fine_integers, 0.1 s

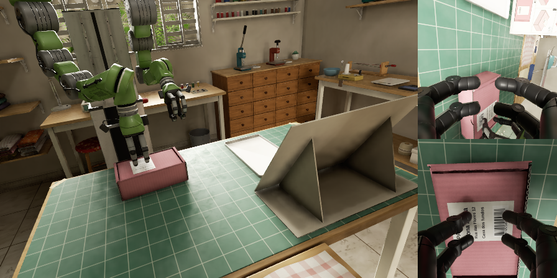R 535 26 94, 4 1 -100, -100 -1 -4, 40, tips 19 -28 147, 18 28 146, -18 28 146, -18 -28 147. L 423 214 162, 77 1 -64, 64 0 77, 16, tips 18 16 130, 18 -16 131, -18 -16 131, -18 16 130. Base. Camera 1274 -6 453, -85 33 -41, 40 91 -9
53548,2589,9430,-22096,21855,-408,3976,1859,-2783,14664,1842,2793,14631,-1842,2759,14646,-1842,-2784,14655,42294,21355,16229,16944,17134,8059,1628,1815,1601,13047,1842,-1626,13055,-1842,-1625,13083,-1842,1618,13027,0,0,0

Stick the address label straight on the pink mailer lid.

53219,2633,8162,-22105,21860,-395,4039,1859,-2807,14670,1842,2857,14641,-1842,2795,14653,-1842,-2768,14664,42282,21374,16199,16956,17136,8039,1619,1814,1541,13046,1842,-1664,13046,-1842,-1635,13076,-1842,1628,13021,1,-9,0
